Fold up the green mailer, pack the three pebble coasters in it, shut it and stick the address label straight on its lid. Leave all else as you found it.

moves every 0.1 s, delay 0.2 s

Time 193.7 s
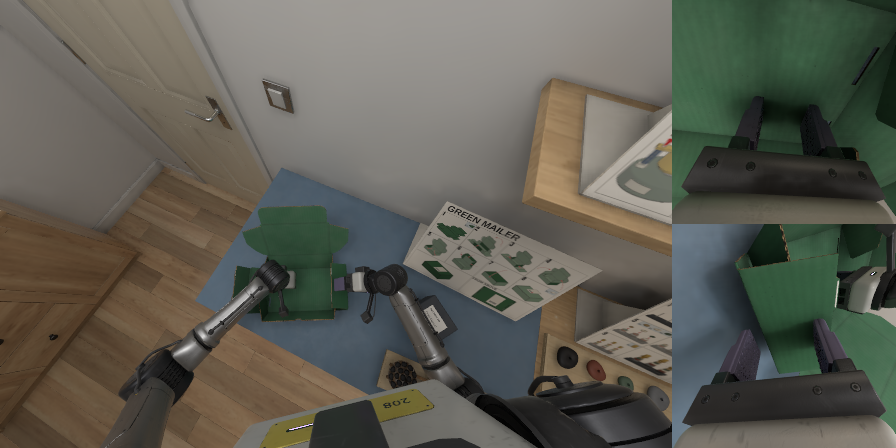C569 R502694270430571497429429497065e572659198 L454714274500600500400500496045e403648212 E488569

R477502498501500496500
R481502498500500495500
R490502498
hold
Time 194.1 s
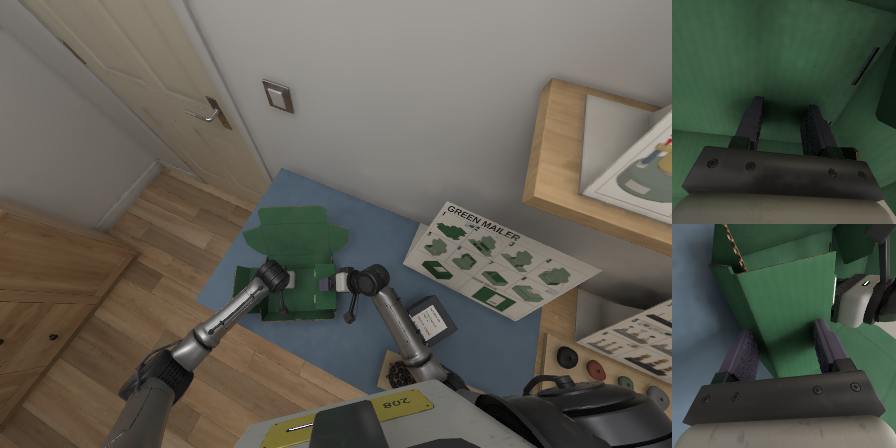C569 R492695270433574498426433497065e564660200 L454714274500600500400500496045e403648212 E488569

R501501498
hold
R502501498500500499497
R509497498
R518493498500500499500e508499495
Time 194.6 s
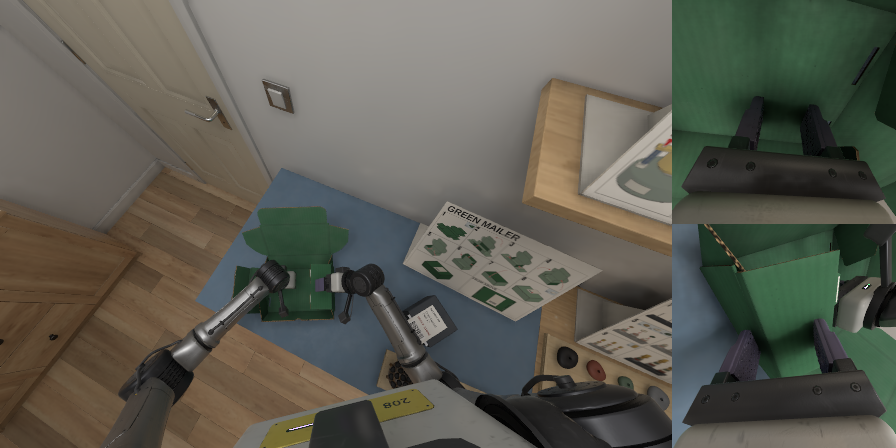C569 R491695269434575498425434497065e563660200 L454714274500600500400500496045e403648212 E488569

R530490499500500498500
R538490500500500497500
R545499501500500496500
R548510500500500496500
